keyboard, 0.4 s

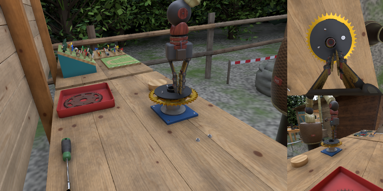R 118 300 708, 0 100 0, 100 0 6, 7. Base. Camera 435, -3 41 91, 100 8 0

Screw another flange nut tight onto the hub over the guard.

> f6 x2
